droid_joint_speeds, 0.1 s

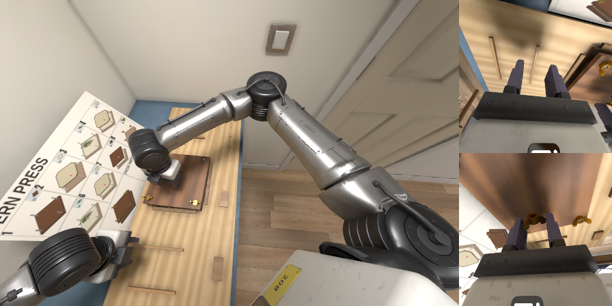R joints 87 20 -93 102 90 -83 137, 464 1 116, -5 7 -100, -81 -58 0, 36. L joints 93 52 -102 135 84 -82 129, 363 193 113, 0 0 -100, 71 -71 0, 40. Torso joints 293. Base. Camera 210 -42 604, 36 -31 -88, -65 -76 0

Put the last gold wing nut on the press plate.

[-0.62, 0.41, 0.65, -0.30, 0.99, 0.46, -0.95, 0.70, 0.01, 0.01, 0.00, 0.00, 0.00, 0.00, -0.01, 0.57, -0.001, 0.000, 0.000, 0.00]
